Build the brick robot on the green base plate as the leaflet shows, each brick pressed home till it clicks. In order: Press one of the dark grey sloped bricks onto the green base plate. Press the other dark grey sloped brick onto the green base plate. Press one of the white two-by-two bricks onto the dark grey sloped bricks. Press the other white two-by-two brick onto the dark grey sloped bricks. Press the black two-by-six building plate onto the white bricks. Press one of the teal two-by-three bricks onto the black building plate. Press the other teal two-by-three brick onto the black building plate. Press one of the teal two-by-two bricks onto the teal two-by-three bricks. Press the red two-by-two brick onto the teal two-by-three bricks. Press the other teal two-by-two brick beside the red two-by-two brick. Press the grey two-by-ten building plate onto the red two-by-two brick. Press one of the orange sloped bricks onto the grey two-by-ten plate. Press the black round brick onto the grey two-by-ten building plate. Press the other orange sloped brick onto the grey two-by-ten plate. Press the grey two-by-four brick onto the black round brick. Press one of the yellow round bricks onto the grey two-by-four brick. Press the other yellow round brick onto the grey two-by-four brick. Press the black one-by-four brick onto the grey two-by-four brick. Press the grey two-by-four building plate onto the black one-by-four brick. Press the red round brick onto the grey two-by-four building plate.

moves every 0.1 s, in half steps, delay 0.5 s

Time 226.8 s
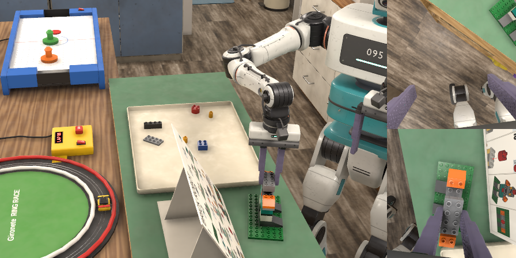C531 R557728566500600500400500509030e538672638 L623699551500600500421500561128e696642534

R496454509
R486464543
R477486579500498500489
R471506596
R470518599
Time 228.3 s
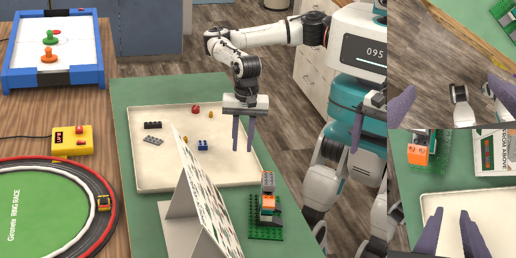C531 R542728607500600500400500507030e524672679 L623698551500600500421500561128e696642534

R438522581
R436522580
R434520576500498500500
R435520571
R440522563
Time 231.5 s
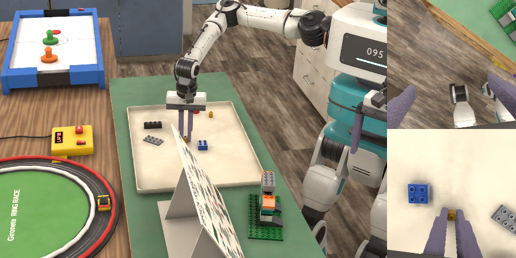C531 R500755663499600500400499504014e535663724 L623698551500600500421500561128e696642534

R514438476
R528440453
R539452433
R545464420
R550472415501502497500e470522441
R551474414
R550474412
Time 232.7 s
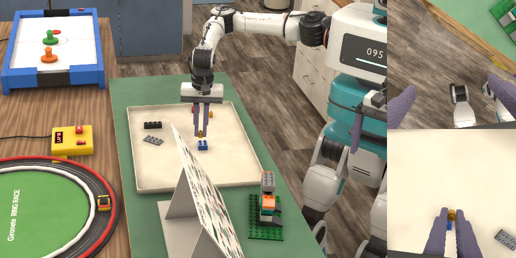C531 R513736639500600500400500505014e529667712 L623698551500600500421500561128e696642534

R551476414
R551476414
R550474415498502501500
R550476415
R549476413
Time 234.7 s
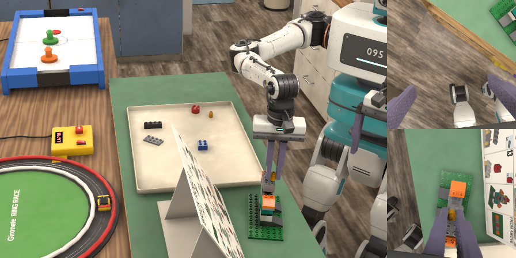C531 R559719560500600500400500508014e542665632 L623698551500600500421500561128e696642534

R501510502
R501510502500502500500
R500506500
R500504500
R500506500
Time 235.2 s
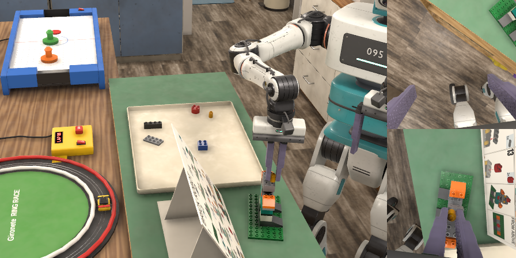C531 R559720560500600500400500508014e542665632 L623698551500600500421500561128e696642534

R500506500
R500506500
hold
R500506500
hold
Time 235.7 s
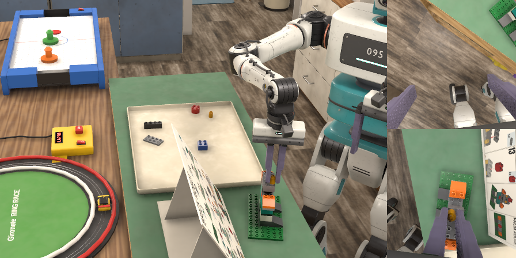C531 R559722560500600500400500509014e542666633 L623698551500600500421500561128e696642534

hold
R500508500
R500510500
hold
hold
R500504500
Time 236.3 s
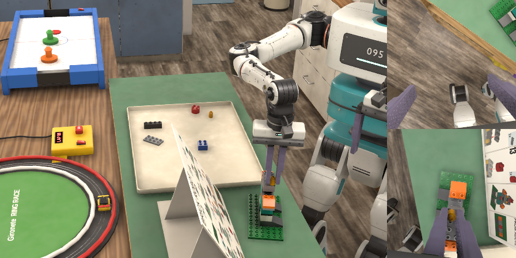C531 R559723560500600500400500509014e542667633 L623698551500600500421500561128e696642534

R500500500500500500511
hold
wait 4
R500494500
R501474502
R497454511
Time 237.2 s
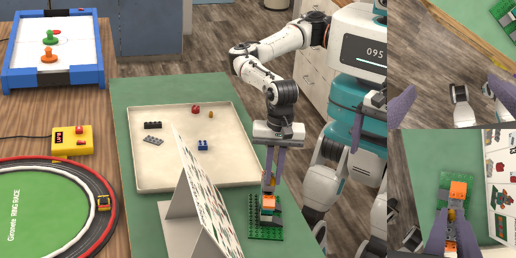C531 R559723560500600500400500509014e541667633 L623698551500600500421500561128e696642534

R488462547e471482533
R479484582500498500505e451496566
R476504600e446508585
R475514603
R475520603
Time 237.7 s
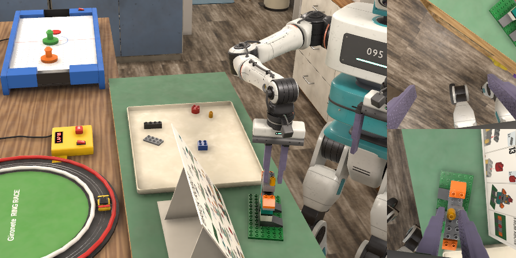C531 R559721560500600500400500509025e541666633 L623698551500600500421500561128e696642534

R473522604
R473522604
R475522603503498501500
R475522603
R475522603
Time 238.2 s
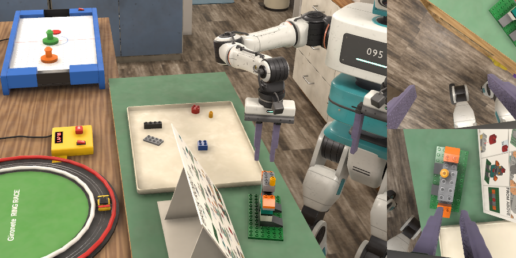C531 R554717581499600499400499508030e530665651 L623698551500600500421500561128e696642534

R475522603503498498500
R475522603
R475522603
R474520601
R474520601
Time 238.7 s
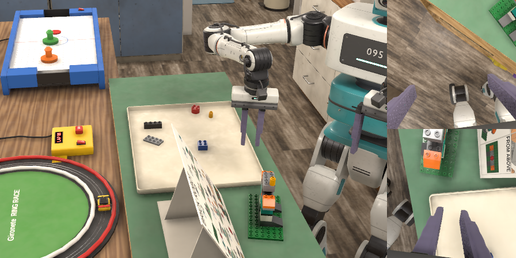C531 R547723609499600499400499508030e524669680 L623698551500600500421500561128e696642534

R476520600500498500500
R477522602
R475520603
R474520601e573462576
R476520600502498499500
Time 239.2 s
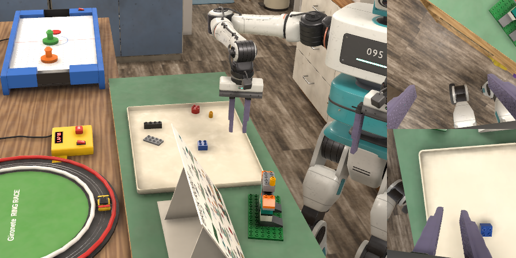C531 R540728637499600500400499507030e529665711 L623698551500600500421500561128e696642534

R474520601
R474520601
R475520599
R475522596e561480532
R479522587
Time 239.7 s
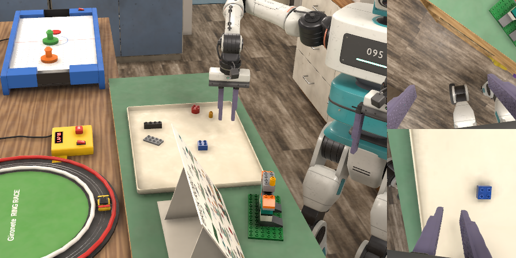C531 R533734665500600500400500506030e547654738 L623698551500600500421500561128e696642534

R481522574501498502500
R486526559
R489530544
R494530525
R498524508500498500500
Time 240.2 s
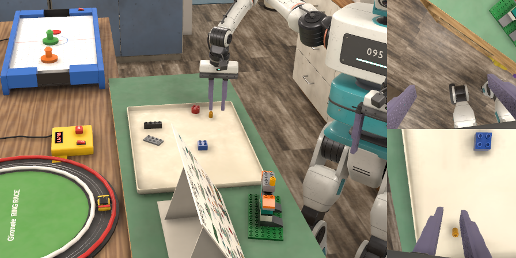C531 R526740693500600500400500505030e566645750 L623698551500600500421500561128e696642534

R500514500
hold
R500500500
hold
R500502500
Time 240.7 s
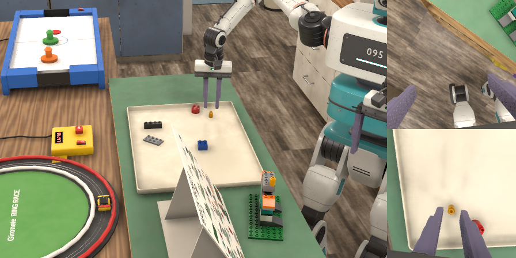C531 R523748707500600500400500504030e571644752 L623698551500600500421500561128e696642534

R500514500
R500526500
R500528500
R498520501
R501512502e498510501
R500506500
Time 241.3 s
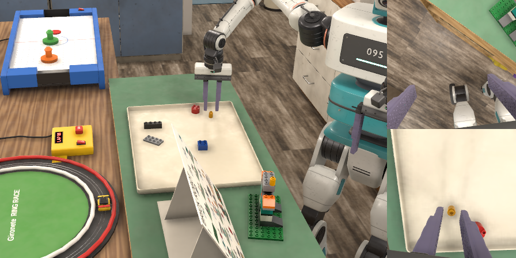C531 R523750707500600500400500503030e570644752 L623698551500600500421500561128e696642534

hold
hold
R502500499500500500470
hold
R500500500
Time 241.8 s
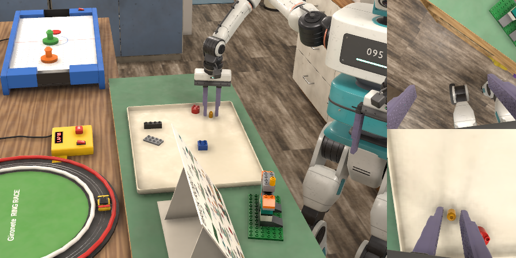C531 R523755707500600500400500503030e568646751 L623698551500600500421500561128e696642534

hold
hold
hold
R500472500
R501446495
R509436469
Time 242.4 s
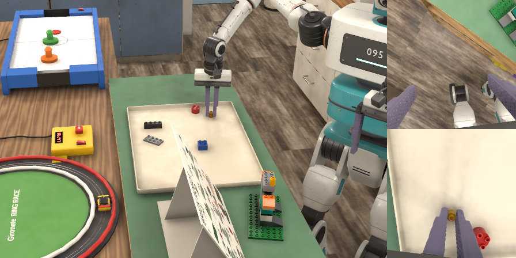C531 R523756707500600500400500503014e568646751 L623698551500600500421500561128e696642534

R518442436
R524456414502502499500
R526468403e452520482
R528474398499502498500e440530473
R528476398e433534465
R528478398
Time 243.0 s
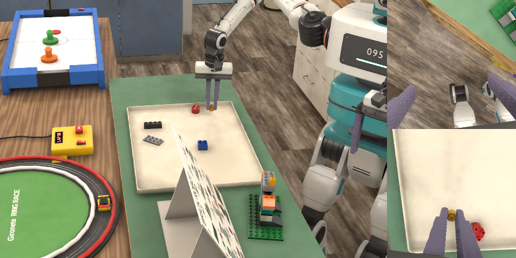C531 R523748706499600500400499503014e571644752 L623698551500600500421500561128e696642534

R529480397
R529480397
R528478398500502500500
R528478398
R528478398
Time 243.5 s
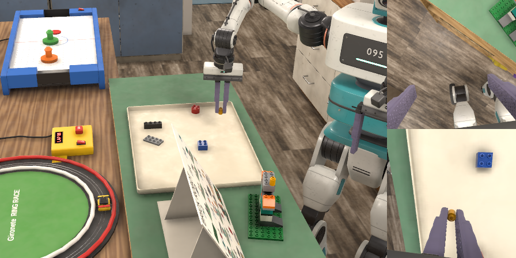C531 R530737681500600500400500505014e557649746 L623698551500600500421500561128e696642534

R528478398
R529478397
R529478397497502499500
R528478398e478514385
R529478399e487506384
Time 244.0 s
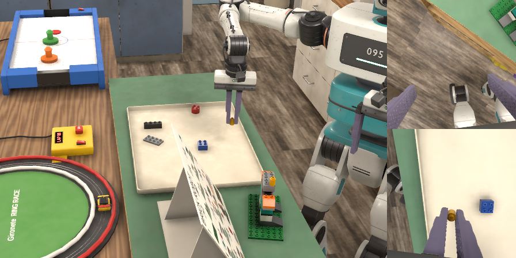C531 R538730650500600501400500506014e536661725 L623698551500600500421500561128e696642534

R528478398e496500384
R528478398
R529478399498502501500
R529480399e521480397
R527480400e524464407
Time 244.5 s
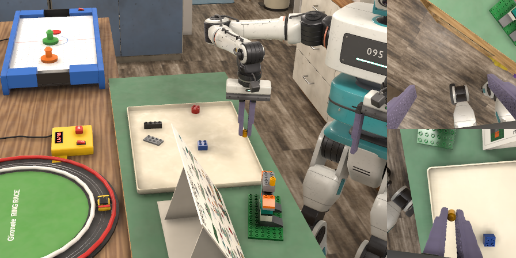C531 R545725625500600500400500507014e524669693 L623698551500600500421500561128e696641534

R525482409
R523490421
R517500434
R512510449498502501500
R506520471
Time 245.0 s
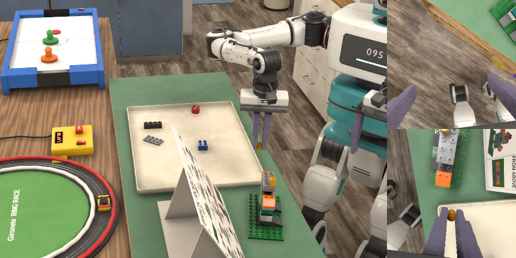C531 R553719597500600501400500507014e526667661 L623698551500600500421500561128e696642534

R501524490
R500516500
hold
hold
hold
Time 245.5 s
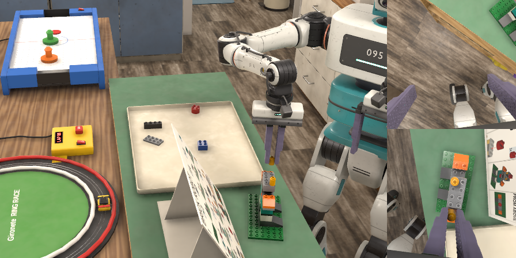C531 R559716575500600501400500508014e534663642 L623698551500600500421500561128e696642534

R500504500
R500508500
R500508500
R500506500
R500506500
R500506500
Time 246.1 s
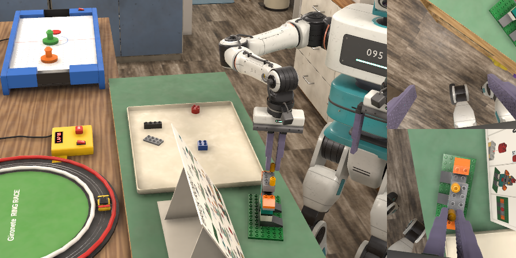C531 R560720572499600500400499508014e535665642 L623698551500600500421500561128e696642534

R500506500
R500506500
R500506500
hold
hold
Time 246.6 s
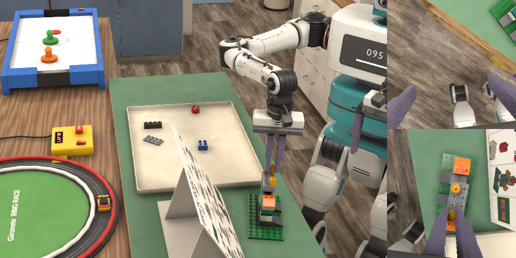C531 R560722572499600500400499508014e535666642 L623698551500600500421500561128e696642534

R500508500
R500510500
hold
hold
R500504500
R500500500500500500511
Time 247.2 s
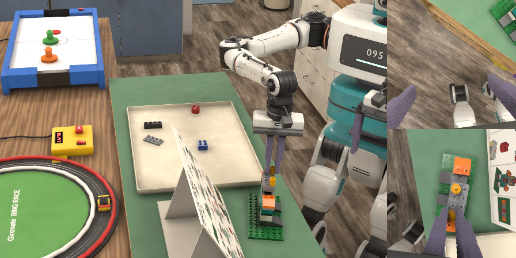C531 R560723572499600500400499508014e535666642 L623698551500600500421500561128e696642534

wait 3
R500496500
R498474504500504500500
R491452512500508500500
R470462539500514500500e476478542
R446486567500522500505
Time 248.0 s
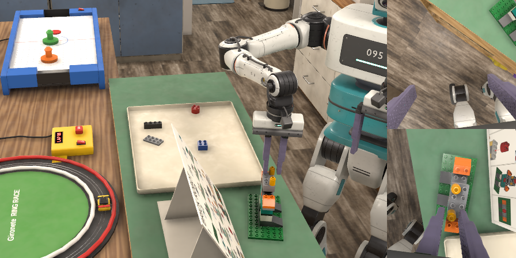C531 R560723572499600500400499508025e535666642 L623698551500600500421500561128e696642534

R435506583500526500500
R433518586502526499500
R433520584502526499500
R433522584502526499500
R434522585500526500500
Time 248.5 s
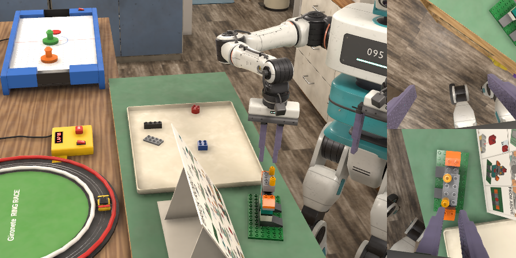C531 R555716578499600500401499517025e532663646 L623698551500600500421500561128e696642534

R434522585500526500500
R433522584502526499500
R433522584502526499500
R434522585502526499500
R434522585501524502500
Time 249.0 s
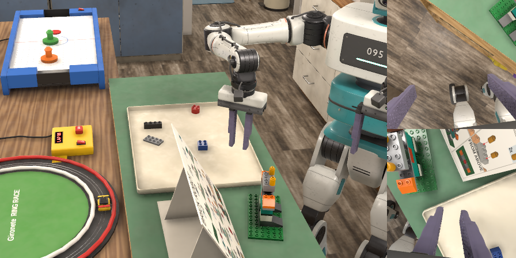C531 R537721602500600500409500541030e524666672 L623698551500600500421500561128e696642534

R433522584501526502500
R433522584500526500500
R433522584500526500500
R434522585501526502500
R434522585501526502500
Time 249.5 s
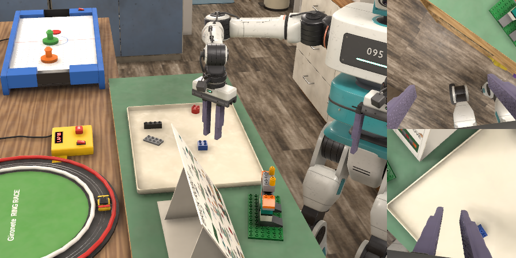C531 R520726623500600500420501560030e525666698 L623698551500600500421500561128e696642534

R433522584500526500500
R433522584500526500500
R433522584501526502500
R435522583501526502500
R437522582503526501500
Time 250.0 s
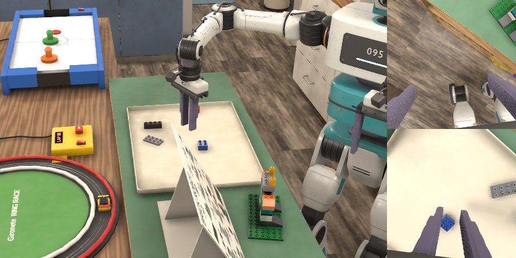C531 R502732646500600500437500578030e531664716 L623698551500600500421500561128e696642534

R442524574500524500500
R450526564500524500500
R460528549501526502500
R470530536501526502500
R483528519501518502500
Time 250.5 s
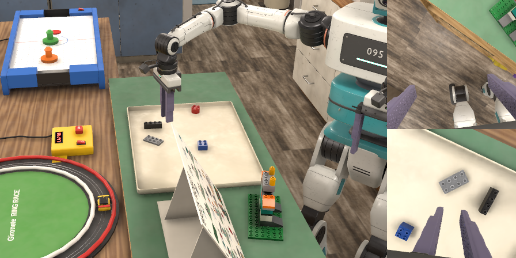C531 R482739672500600500461500592030e535661724 L623698551500600500421500561128e696642534

R495526508501510502500
R498516501
hold
hold
hold
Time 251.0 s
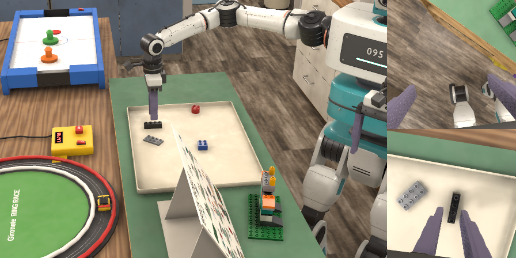C531 R471746686501600500484500599030e535663723 L623698551500600500421500561128e696642534

R502514499
R502528499
R500528500
R500520500
R500512500
R500506500
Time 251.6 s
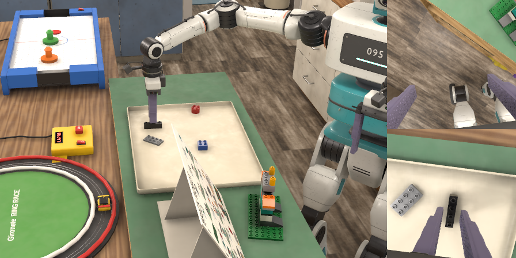C531 R471750686500600500486500599030e534663722 L623698551500600500421500561128e696642534

hold
R500502500
R500500500500500500470
hold
hold
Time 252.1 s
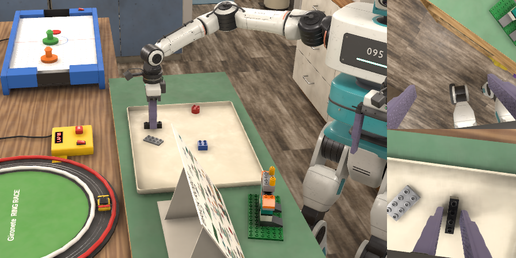C531 R471755686500600500486500599030e534665721 L623698551500600500421500561128e696642534

hold
hold
hold
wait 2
R500474500
R502448496
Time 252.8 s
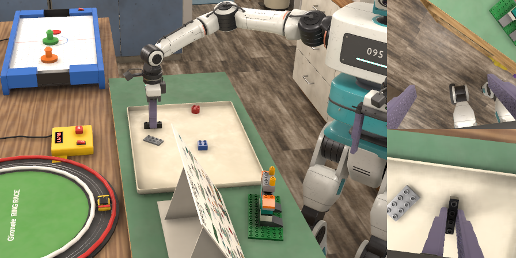C531 R471755686500600500486500599016e534665721 L623698551500600500421500561128e696642534

R518436475500490500500
R537440448500478500500
R552454430502474499500
R557466420501474497500
R560474416499476498500
R560478413499476498500
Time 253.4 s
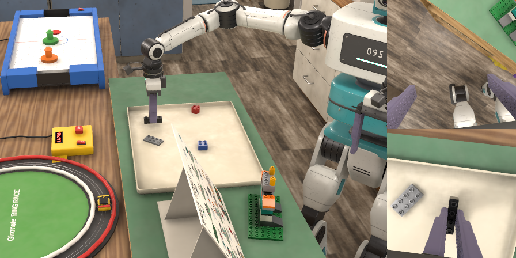C531 R471748685500600500485500599014e534663722 L623698551500600500421500561128e696642534

R561478415499474498500
R560478413499474498500
R560478416500474500500
R560478416500474500500
R559478414499474498500e478508448
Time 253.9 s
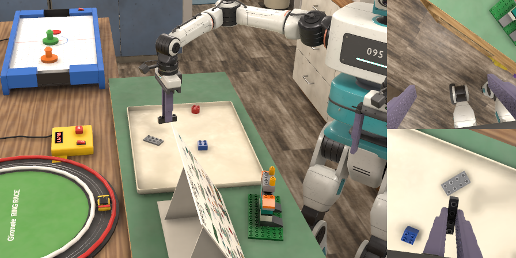C531 R486737665499600500462500593014e534662723 L623698551500600500421500561128e696642534

R560478413501474497500
R561476415500476500500
R560478416500476500500
R560478416499474498500
R560478413499474498500
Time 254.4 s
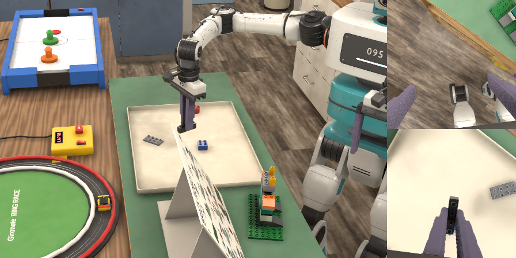C531 R501732644499600500443499582014e530666713 L623698551500600500421500561128e696642534

R560478413500474500500
R560478416500474500500
R560478416497474499500
R560478416497474499500e510490411
R560478416500476500500e515480407
